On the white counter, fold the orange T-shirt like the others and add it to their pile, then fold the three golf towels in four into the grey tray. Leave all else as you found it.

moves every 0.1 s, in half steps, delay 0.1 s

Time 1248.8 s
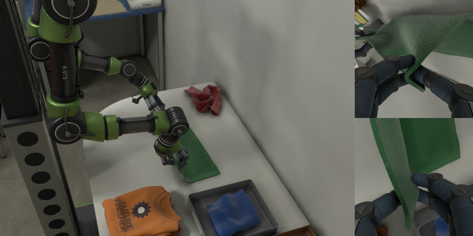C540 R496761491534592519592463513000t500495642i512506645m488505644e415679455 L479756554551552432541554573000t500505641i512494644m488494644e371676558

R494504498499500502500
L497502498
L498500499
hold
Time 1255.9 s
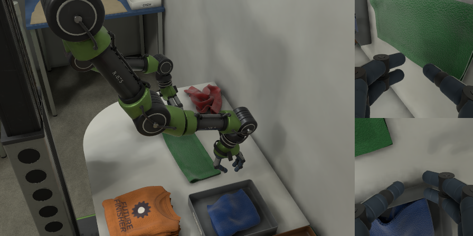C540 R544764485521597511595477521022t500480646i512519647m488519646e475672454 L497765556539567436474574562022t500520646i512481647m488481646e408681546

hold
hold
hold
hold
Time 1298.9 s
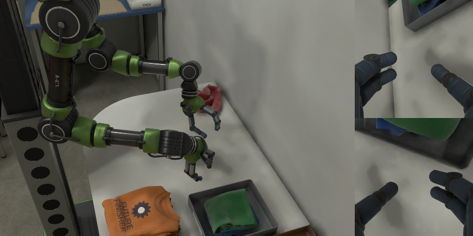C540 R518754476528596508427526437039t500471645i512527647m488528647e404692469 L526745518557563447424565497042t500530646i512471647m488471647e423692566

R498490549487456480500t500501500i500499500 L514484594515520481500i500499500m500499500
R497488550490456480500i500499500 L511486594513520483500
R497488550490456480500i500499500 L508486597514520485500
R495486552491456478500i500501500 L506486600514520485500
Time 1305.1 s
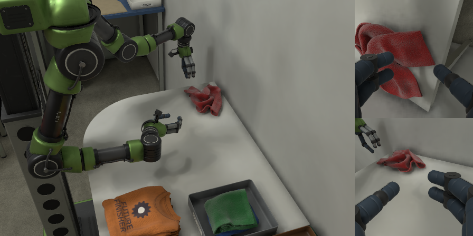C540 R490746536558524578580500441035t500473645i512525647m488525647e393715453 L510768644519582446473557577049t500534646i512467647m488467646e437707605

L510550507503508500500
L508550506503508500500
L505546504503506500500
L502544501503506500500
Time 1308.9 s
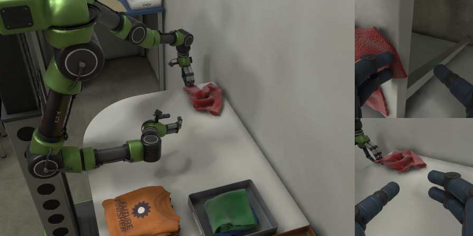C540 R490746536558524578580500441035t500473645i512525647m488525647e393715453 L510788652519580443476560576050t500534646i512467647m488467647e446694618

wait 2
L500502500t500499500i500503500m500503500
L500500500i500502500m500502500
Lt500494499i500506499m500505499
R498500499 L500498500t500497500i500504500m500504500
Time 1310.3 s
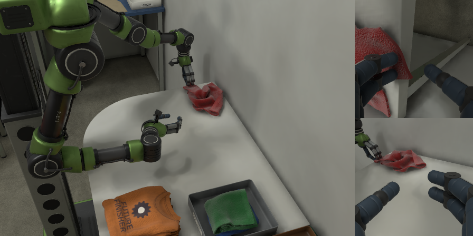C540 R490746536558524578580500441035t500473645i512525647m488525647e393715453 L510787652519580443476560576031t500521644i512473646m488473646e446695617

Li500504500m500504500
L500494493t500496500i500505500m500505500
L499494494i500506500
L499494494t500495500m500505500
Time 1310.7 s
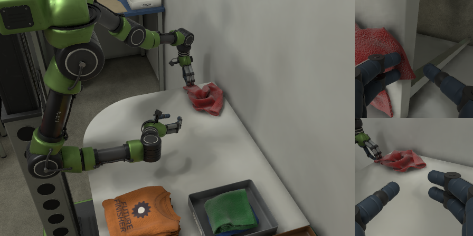C540 R490746536558524578580500441035t500473645i512525647m488525647e393715453 L510786652519580443476560576026t500520645i512476647m488477646e445696616

L499494494i500506500m500505500
L499494494t500495500i500506499m500505500
L499492494t500497500i500506499m500505500
Lt500496500i500506499m500505500
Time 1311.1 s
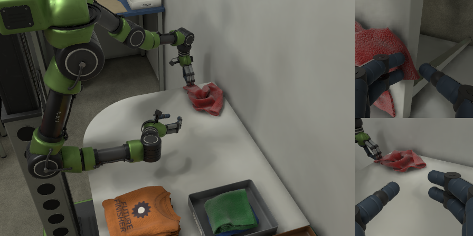C540 R490746536558524578580500441035t500473645i512525647m488525647e393715453 L511785651519580443476560576016t500515645i512481647m488481647e445697615

L500492497i500505500m500506500
L500492497t500495500i500505500m500506500
L500492497t500495500i500505500m500506500
L500492497t500495500i500506499m500506499
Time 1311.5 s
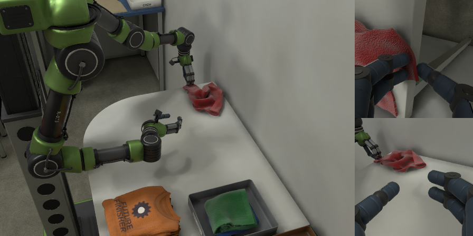C540 R490746536558524578580500441035t500473645i512525647m488525647e393715453 L511784650519580443476560576007t500510645i512486647m488487647e444698614

Lt500495500i500506500m500507499
Lt500495500i500505500m500507499
Lt500495500i500506500
Lt500498499i500507499m500507499
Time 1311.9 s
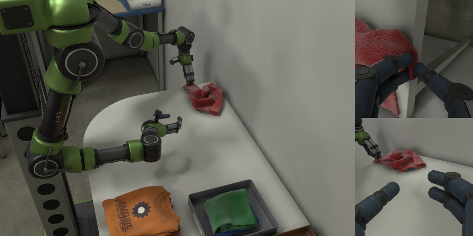C540 R490746536558524578580500441035t500473645i512525647m488525647e393715453 L511783650519580443476560576000t500506646i512491647m488491648e444699614

Li500508499m500508499
Li500504498m500509498
Lt500483492i500512494m500512494
Lt500471483i500521488m500520488
Lt500465476i500526484m500526483
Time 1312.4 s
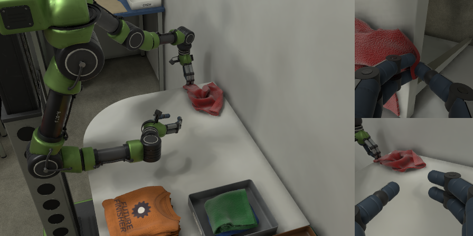C540 R490746536558524578580500441035t500473645i512525647m488525647e393715453 L511783650519580443476560576000t500507647i512494647m488494648e444699614

Lt500467477m500525484
Lt500469478i500525486m500525485
hold
L500496497
L500494497500498500500
L499488494
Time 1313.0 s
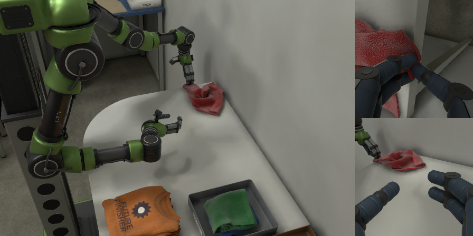C540 R490746536558524578580500441035t500473645i512525647m488525647e393715453 L511783650519580443476560576000t500504645i512495646m488495647e444699614

L498482493498496499500
L500476490t500469479
L500470487498496499500
L501466486498496499500
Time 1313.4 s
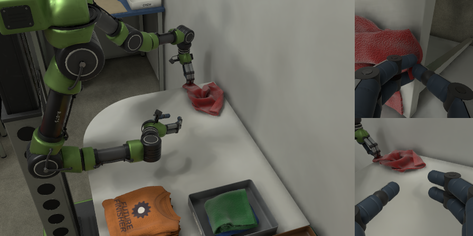C540 R490746536558524578580500441035t500473645i512525647m488525647e393715453 L511780649521580443474561575000t500504645i512495646m488495647e442700613

L501464483497494500500
L502462481497492500500
L501460478496488499500
L500460474495484496500
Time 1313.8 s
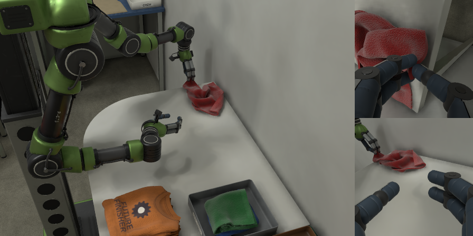C540 R490746536558524578580500441035t500473645i512525647m488525647e393715453 L511775647523579443472561574000t500504645i512495646m488495647e440703610

L499458472494480495500
L497456468494478495500
L497454465494476495500
L498454460491476495500
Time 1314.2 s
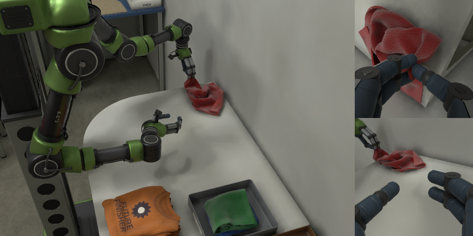C540 R490746536558524578580500441035t500473645i512525647m488525647e393715453 L512769643530577444466564569000t500504645i512495646m488495646e436707606

L496452456491476495500
L495450454491476495500m500524486
L496448449494476495500
L495450448494478495500
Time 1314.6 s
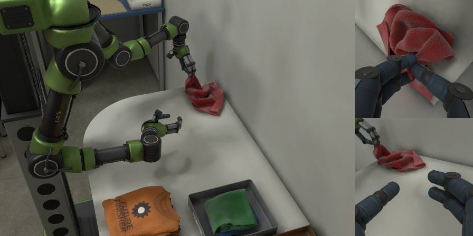C540 R490746536558524578580500441035t500473645i512525647m488525647e393715453 L511760636541573446457568560000t500503645i512495646m488495646e431712600

L496450446494478495500
L495454451492480497500
L496464462494484498500
L497476475
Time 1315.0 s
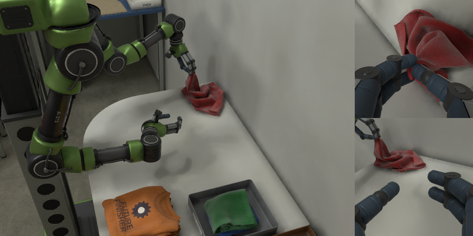C540 R490746536558524578580500441035t500473645i512525647m488525647e393715453 L511752628549571449452571552000t500503645i512495646m488495646e426716595

L498486486497496498500
hold
L498496496
hold
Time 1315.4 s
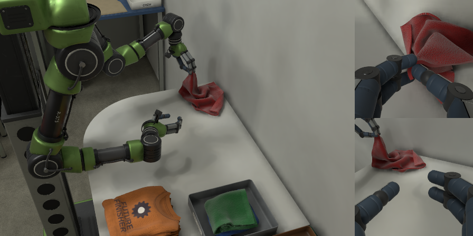C540 R490746536558524578580500441035t500473645i512525647m488525647e393715453 L511750625551570450451572550000t500503645i512495646m488495646e424716593

hold
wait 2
R498494499 L498494499
R498482499e500484500 L498482499e500484500
R498468499e500468500 L498468499e500468500
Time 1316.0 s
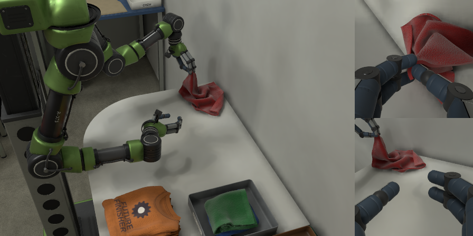C540 R490746536558524578580500441035t500473645i512525647m488525647e393715453 L511750625551569449451572549000t500503645i512495646m488495646e424717593

R498454499e500454500 L498452499e500452500
R498442499e500448500 L498442499e500446500
R498434499e498444499 L498432499e502444501
R498436499e498444499 L498434499e502444501
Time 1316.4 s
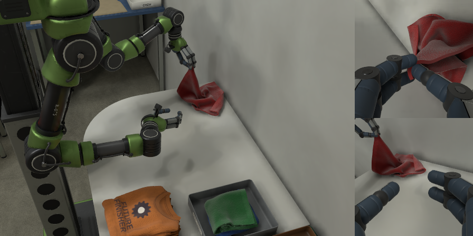C540 R490740536558524578580500441035t500473645i512525647m488525647e393708453 L511743625551569449451572549000t500503645i512495646m488495646e424710593

R498440499e500444500 L498440499e502444501
R498444499e500444500 L498444499e500444500
R498444499e500444500 L498444499e500444500
R498444499e500444500 L498442499e500444500
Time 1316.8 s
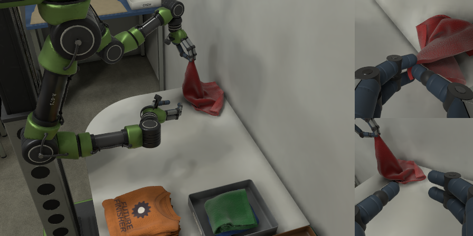C540 R490729536558524578580500441035t500473645i512525647m488525647e393699453 L511733625551569449451572549000t500503645i512495646m488495646e424701593

R498444499e500444500 L498442499e500444500
R498444499e500444500 L498444499e500444500
R498442499e500444500 L498442499e500444500
R498442499e500444500 L498442499e500444500
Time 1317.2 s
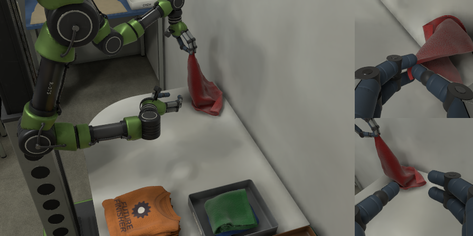C540 R490719536558524578580500441035t500473645i512525647m488525647e393690453 L511723625551569449451572549000t500503645i512495646m488495646e424692593

R498444496e500444500 L498444499e500444500
R498444496e500444500 L500444497e500444500
R497446498e500444500 L498444496e500444500
R498452499e503446500 L497450498e498446499
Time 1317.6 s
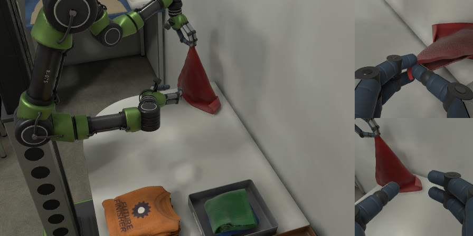C540 R490710536558524578580500441035t500473645i512525647m488525647e392681453 L511713625551569449451572549000t500503645i512495646m488495646e424682593

R498464499e504452501 L497462498e497452498
R498478499 L498478499
hold
hold
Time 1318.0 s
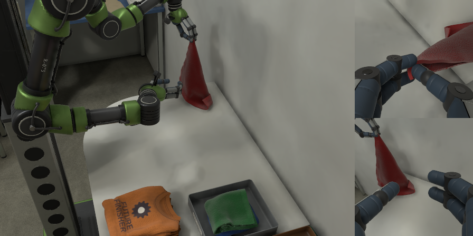C540 R490704536558524578580500441035t500473645i512525647m488525647e393672453 L511708625551569449451572549000t500503645i512495646m488495646e424674593

hold
R498496499
hold
hold
L498494496500498500500
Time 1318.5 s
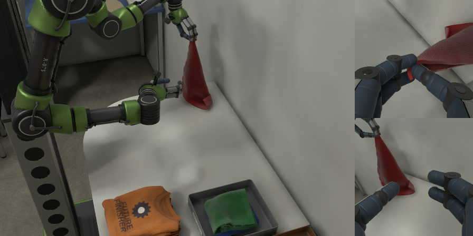C540 R490704536558524578580500441035t500473645i512525647m488525647e393672453 L511708625551569449451572549000t500503645i512495646m488495646e424674593

R497502498 L498494493500496500500
R497504498 L494490488500494497500
R497508498 L493486482498492496500
R494510498 L493480477498490496500
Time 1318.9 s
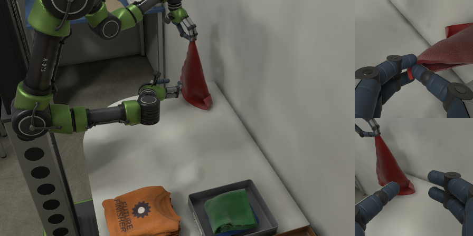C540 R490704536558524578580500441035t500473645i512525647m488525647e393672453 L511707625552569450450572548000t500503645i512495646m488495646e423674592

R494514498 L492478471496486495500
R494516498501500498500 L490474464496484495500
R494520498 L489470459495480494500
R491522498 L487468455496478492500
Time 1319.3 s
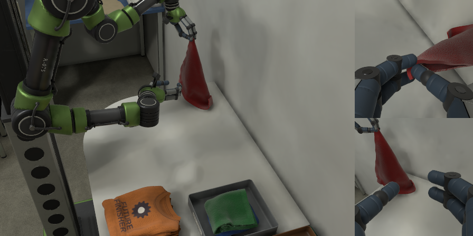C540 R490706536558524578580500441035t500473645i512525647m488525647e393672453 L510704621556568453449574545000t500503645i512495646m488495646e420676589

R491524498 L489466451495476491500
R490526497501500498500 L487466447495476491500
R490528497 L486464446495474491500
R491528498 L484464445495474491500
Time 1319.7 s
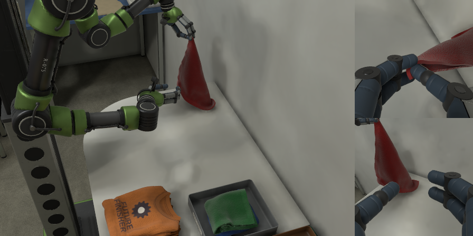C540 R489710536558523578580500441035t500473645i512525647m488525647e393672453 L509699614565564459447577536000t500503645i512496646m488495646e414678583

R491530498503500500500 L485466443493474490500
R491530498 L487466445493474490500
R490530497 L487468445493474490500
R490528497501500498500 L486470446495472491500
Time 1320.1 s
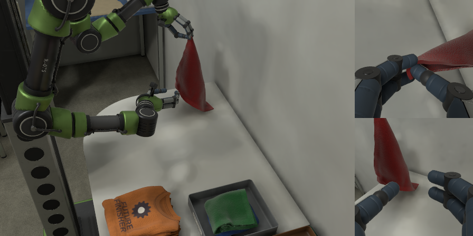C540 R487716535558522579580500441035t500473645i512525647m488525647e394672453 L506693604575558468447581524000t500503645i512496646m488495646e406680577

R488528499 L484472445495472491500
R490528500501500498500 L484472445496474489500
R490530500 L484472445497478488500
R491530498 L486474446499478489500
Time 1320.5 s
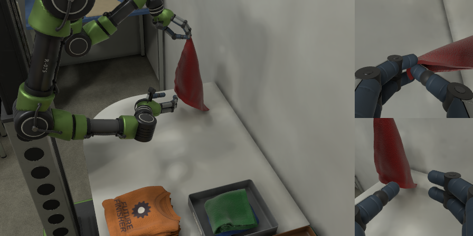C540 R486720535558521579580500441035t500473645i512525647m488525647e394673453 L505689597581554478448584515000t500502645i512496646m488495646e397681572

R491530498501500498500 L486476446499480489500
R491530498 L486476446499478489500
R491530498 L486476446499480489500
R491530498 L486478446499480489500
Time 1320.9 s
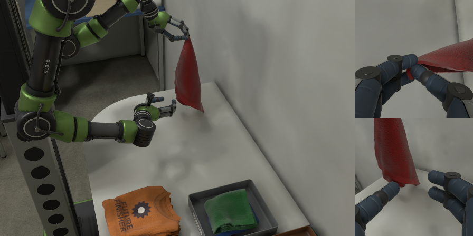C540 R485725535558520579580500441035t500473645i512525647m488525647e396673453 L503685588586549488452587508000t500502645i512496646m488495646e388680569

R491528498501500498500 L486478446500480487500
R490528500 L487480447500480487500
R490526500 L488482450499480489500
R491524498503500500500 L487484455499482492500
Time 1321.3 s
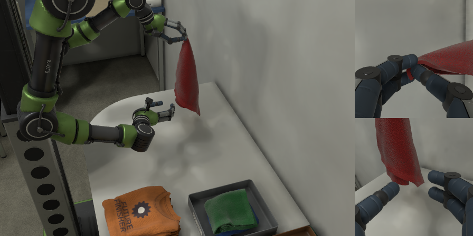C540 R483730535559519579580500440035t500473645i512525647m488525647e397674453 L500681579591542500458591501000t500502645i512496646m488495646e380679570

R491524498 L489486459499482492500
R493522500 L491488463499484492500
R494518501 L491490465499486492500
R494516501 L492492471500490493500
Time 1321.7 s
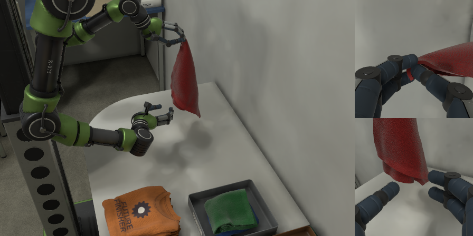C540 R482734535559518579580500440035t500473645i512525647m488525647e399675453 L499678572592538510462592497000t500502645i512496646m488495646e377679573

R496512499 L493494477499492494500
R496510499 L495494484501494496500
L497496488500496497500
hold
